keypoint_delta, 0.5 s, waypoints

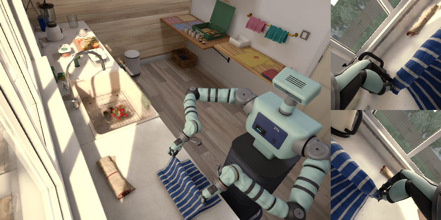R 100 1004 733, -10 99 -6, -85 -12 -51, 0, tips 13 32 105, 18 41 105, 2 39 105. L 238 1013 484, -11 99 -6, 86 12 50, 0, tips 14 -29 104, 18 -41 105, 3 -36 104. Base. Camera 2063, 4 67 74, 100 -6 0

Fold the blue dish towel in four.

R536527522510499506510501506t502522490i498487494m502494497 L533524520511499507511501507t501481492i498515493m501504498 B500500500
